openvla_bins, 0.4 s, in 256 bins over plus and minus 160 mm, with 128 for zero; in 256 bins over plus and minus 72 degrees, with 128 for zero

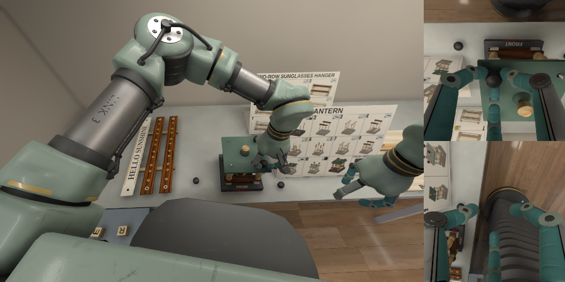R 387 145 436, 0 64 77, -26 74 -62, 53, tips 0 -35 147, 30 17 147, -30 17 147. L 175 74 526, 1 64 77, -85 41 -33, 22, tips 0 18 146, 17 -9 146, -16 -9 146. Base. Head 8 50. Camera 1429, 0 -63 -77

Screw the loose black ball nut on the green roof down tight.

128 128 128 128 128 128 96 128 128 128 128 128 128 128 128 128 128 128 128 128 86 77 53 128 137 129 137 122 130 120 124 130 128 128 128 128 128
